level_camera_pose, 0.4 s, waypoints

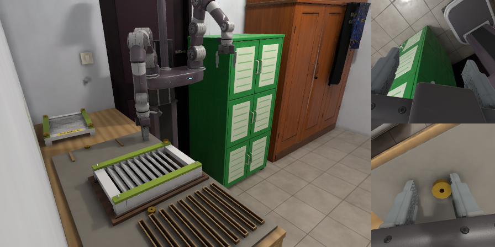R -236 565 1144, 0 100 0, 35 0 -94, 47. L 244 238 1458, 0 100 0, -99 0 17, 94. Base. Camera 592, -1 39 92, 100 2 0
R441641536500600500535500406047 L561559615500600500401500517094 B500500500

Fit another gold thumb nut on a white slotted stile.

R441633536500600500548500412047
